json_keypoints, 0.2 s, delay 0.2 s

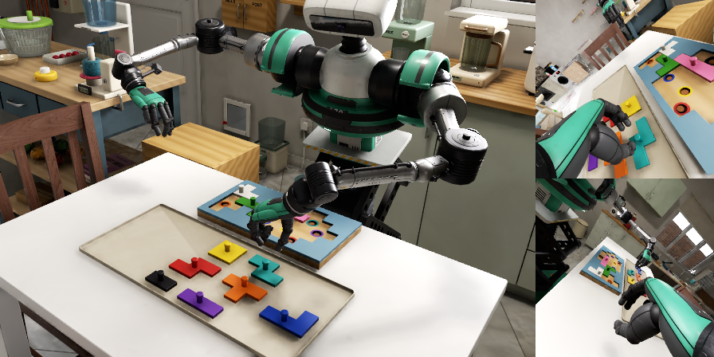R 384 -427 163, 5 27 -96, 18 95 27, 26, tips 15 26 124, 23 67 125, 7 67 125, -9 40 66, -21 39 59. L 577 69 87, 0 -6 -100, -1 100 -6, 26, tips 15 -26 125, 24 -67 125, 6 -68 126, -10 -40 66, -22 -39 59. Base. Camera 1394 571 737, -75 -47 -46, -55 84 3
{"right": {"points": [378.5, -459.0, 278.3, 380.1, -448.3, 156.6, 388.3, -404.7, 169.3], "thumb": [14.9, 26.0, 124.1], "index": [23.4, 67.2, 125.4], "middle": [6.8, 66.9, 125.1], "ring": [-9.5, 40.1, 66.3], "little": [-21.4, 39.3, 59.4]}, "left": {"points": [576.9, 75.9, 206.9, 576.2, 92.0, 85.8, 576.8, 46.0, 88.5], "thumb": [15.2, -26.5, 124.5], "index": [24.0, -67.4, 125.2], "middle": [6.1, -67.7, 125.6], "ring": [-9.9, -40.0, 66.1], "little": [-21.5, -38.8, 59.4]}, "base": [0.0, 0.0, 0.000]}

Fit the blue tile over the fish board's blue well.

{"right": {"points": [378.5, -459.0, 278.3, 380.1, -448.4, 156.6, 388.2, -404.8, 169.3], "thumb": [15.1, 25.8, 124.1], "index": [23.4, 67.2, 125.3], "middle": [6.8, 67.0, 125.1], "ring": [-9.5, 40.1, 66.5], "little": [-20.7, 39.3, 59.0]}, "left": {"points": [646.6, 144.1, 199.1, 638.8, 157.2, 77.9, 661.0, 117.3, 80.8], "thumb": [15.3, -26.9, 124.5], "ring": [-9.9, -40.1, 66.1], "little": [-21.3, -38.8, 59.5]}, "base": [0.1, 0.1, 0.000]}
